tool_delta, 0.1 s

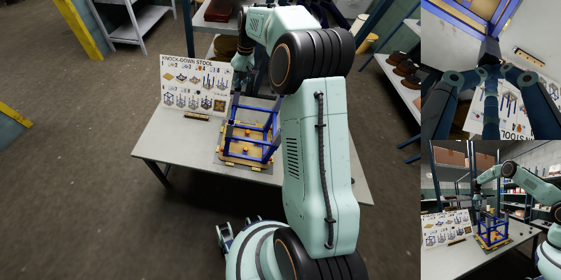R 129 462 609, -1 100 0, -98 -1 21, 0, tips 0 -4 146, 4 4 146, -5 4 145. Base. Camera 783, 0 84 55, 100 0 0

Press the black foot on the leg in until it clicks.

R498499516500501500550t500531475i463477459m536479462 B500500500
